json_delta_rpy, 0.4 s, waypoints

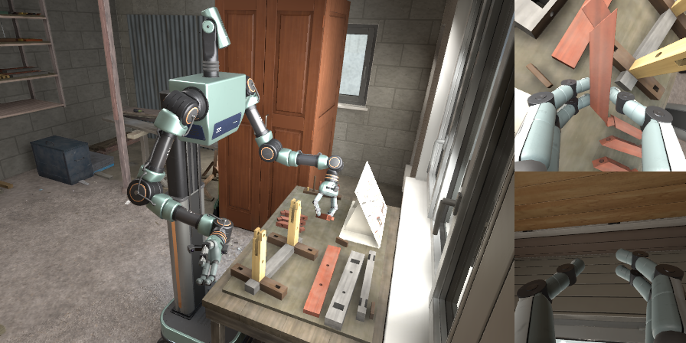R 364 -568 301, 30 -95 10, 8 -9 -99, 39, tips 0 -29 145, 12 28 146, -12 28 147. L 534 131 155, -2 -55 -84, -87 -40 29, 17, tips 0 17 145, 12 -18 146, -12 -17 147. Base. Camera 781 -1169 915, -37 84 -40, 91 41 3

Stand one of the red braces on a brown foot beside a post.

{"right": {"position": {"x": 20.1, "y": 9.9, "z": -8.9}, "rotation": {"roll": 14.8, "pitch": -19.7, "yaw": -10.8}, "thumb": {"thumb_x": 0.0, "thumb_y": -0.4, "thumb_z": -0.4}, "index": {"index_x": 0.0, "index_y": 0.1, "index_z": -0.1}, "middle": {"middle_x": 0.0, "middle_y": 0.1, "middle_z": -0.1}}, "left": {"position": {"x": 16.8, "y": -54.5, "z": 15.1}, "rotation": {"roll": -5.4, "pitch": 16.8, "yaw": 19.0}, "grip": 0.02, "thumb": {"thumb_x": 0.0, "thumb_y": -30.4, "thumb_z": -16.7}, "index": {"index_x": 0.0, "index_y": 22.8, "index_z": -9.6}, "middle": {"middle_x": 0.0, "middle_y": 25.1, "middle_z": -11.0}}, "base": {"forward": -0.1, "left": 0.1, "turn_left": 0.0}}
